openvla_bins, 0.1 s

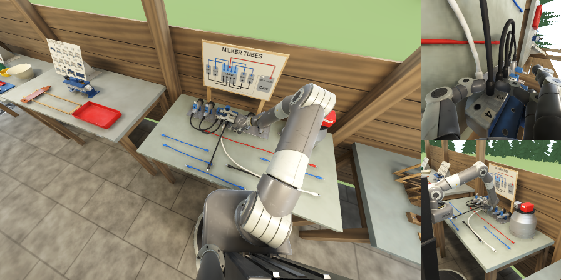R 115 -120 1034, -77 0 64, -49 -65 -58, 16, tips 0 -22 157, 30 94 176, 0 18 159, -30 98 175. Base. Head 2 56. Camera 863, 0 -56 -83

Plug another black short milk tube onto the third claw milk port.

128 128 128 128 128 128 34 128 128 128 128 130 127 128 128 128 128 130 128 128 128 128 128 128
